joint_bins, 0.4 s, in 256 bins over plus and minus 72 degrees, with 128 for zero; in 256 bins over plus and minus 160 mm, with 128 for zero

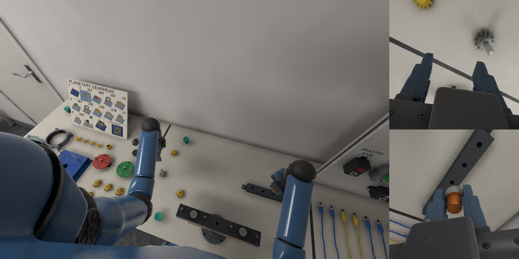R joints 2 4 108 1 -106 -136, 470 -222 151, 9 2 -100, 71 70 8, 26. L joints 18 12 91 0 -103 -88, 485 348 116, 0 0 -100, -94 -35 0, 58. Torso joints 838. Base. Camera 102 24 908, 59 20 -78, 32 -95 0

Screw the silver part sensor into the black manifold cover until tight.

114 126 141 127 122 115 39 128 128 128 128 128 128 157 128 128 128 128
